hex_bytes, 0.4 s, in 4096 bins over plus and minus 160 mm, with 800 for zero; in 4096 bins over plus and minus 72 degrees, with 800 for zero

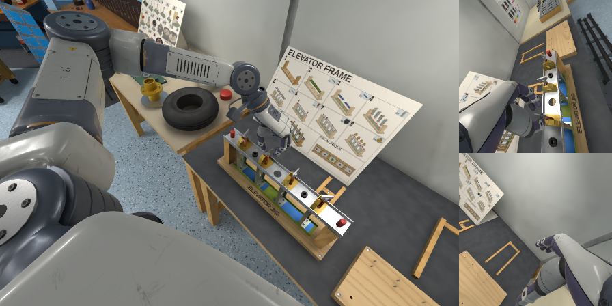R 580 145 -54, 0 100 0, 56 0 83, 96, tips 15 -12 123, 21 106 124, 4 106 125, -13 107 122, -28 104 102. L 121 461 379, -1 100 0, -92 0 38, 22, tips 15 -28 125, 24 -65 125, 6 -66 125, -10 -40 66, -22 -39 59. Base. Camera 702, 0 79 62, 100 0 0

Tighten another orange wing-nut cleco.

8008008008008008000008008008008008008008008008008008008008008008008037FB8017F780650AC66800800800800800800800800800800800800800800800800800800
